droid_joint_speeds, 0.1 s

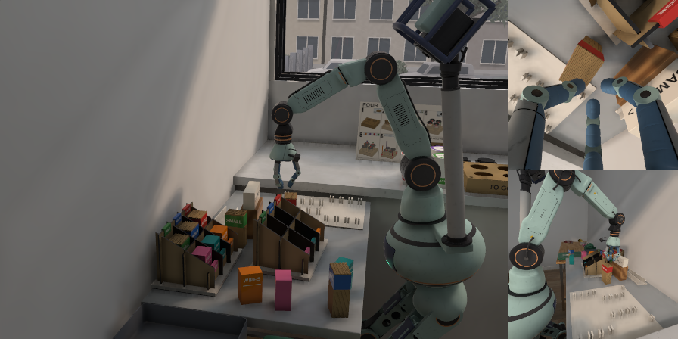R joints 4 11 104 1 59 -4, 428 -28 176, -4 1 -100, 100 0 -4, 23, tips 0 -20 146, 16 10 147, -16 9 147. Torso joints 252. Base. Camera 451 1712 750, 4 -96 -29, -100 -5 1

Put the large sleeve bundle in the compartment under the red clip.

[0.00, 0.00, 0.00, 0.00, 0.00, 0.00, 0.84, 0.000, 0.000, 0.000, 0.000, 0.000, 0.000, 0.000, 0.000, 0.000, 0.000, 0.000, 0.000, 0.00]
